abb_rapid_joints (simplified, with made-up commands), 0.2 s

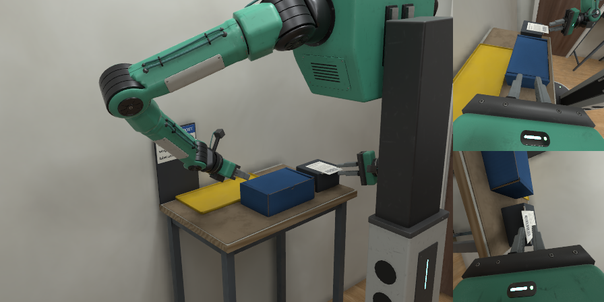R joints 25 50 -121 105 -79 -82 43, 281 -219 86, 93 31 -22, 23 -1 97, 16. L joints 54 59 -111 108 -23 18 57, 372 156 142, 3 -85 -53, -100 -1 -4, 28. Torso joints 922. Base. Camera -746 1044 699, 76 -57 -32, -61 -79 -4
T_ROB_R: MoveAbsJ [25.0,49.6,-120.8,104.9,-79.3,-82.5,43.0], v10, fine, tool0;
T_ROB_R: g_MoveTo 16.2;
T_ROB_L: MoveAbsJ [54.2,59.2,-111.0,107.7,-23.3,18.1,57.0], v10, fine, tool0;
T_ROB_L: g_MoveTo 27.8;
Set_torso [922.5];
Set_base [0.0,0.0,0.0];

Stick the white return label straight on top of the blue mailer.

T_ROB_R: MoveAbsJ [25.7,48.5,-119.8,103.6,-77.9,-81.0,43.3], v100, fine, tool0;
